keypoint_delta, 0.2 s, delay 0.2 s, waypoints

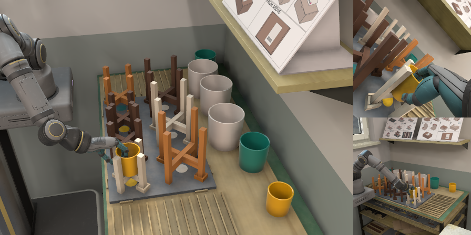R -183 801 879, 32 94 10, 93 -34 17, 24, tips 13 21 105, 20 58 105, 6 58 105. Base. Camera 929, 0 59 81, 100 1 0

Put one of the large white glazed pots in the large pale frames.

R531420519494501501502499503t500499500i500500500m500500500 B500501500
